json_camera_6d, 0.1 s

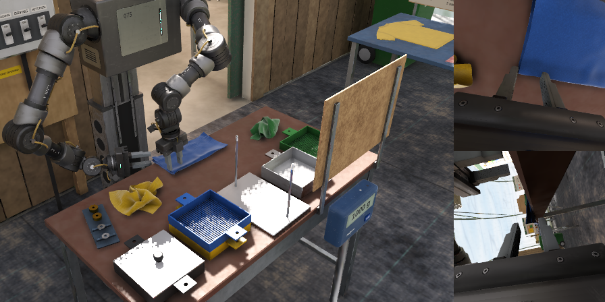R -304 29 1836, 96 -13 24, -3 83 55, 32. L -192 47 1756, 4 80 59, 70 -45 56, 39. Base. Camera 1049, 1 -83 -55
{"right": {"position": [-0.304, 0.029, 1.836], "rotation": [0.273, 0.538, -0.797, -0.030, 0.833, 0.552], "gripper": 0.032}, "left": {"position": [-0.192, 0.047, 1.756], "rotation": [-0.716, -0.390, 0.579, 0.697, -0.451, 0.558], "gripper": 0.039}, "base": [0.000, 0.000, 0.000]}

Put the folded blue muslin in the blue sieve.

{"right": {"position": [-0.292, 0.027, 1.841], "rotation": [0.272, 0.541, -0.796, -0.024, 0.831, 0.556], "gripper": 0.032}, "left": {"position": [-0.192, 0.056, 1.762], "rotation": [-0.716, -0.388, 0.581, 0.697, -0.450, 0.558], "gripper": 0.039}, "base": [0.000, 0.000, 0.000]}
